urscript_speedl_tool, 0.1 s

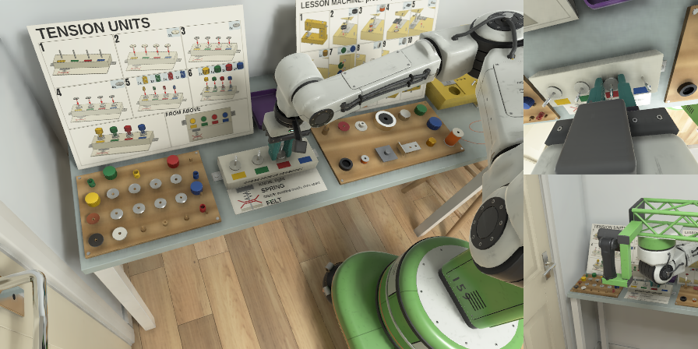R 123 668 506, 0 100 0, 94 0 35, 27. Base. Camera 704, 10 83 54, 99 -12 0

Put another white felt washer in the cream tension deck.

speedl(in_tool([0.000, 0.000, 0.000, 0.00, 0.00, 0.00]), a=5)
rq_move(141)
set_base([0.000, 0.000, 0.00])
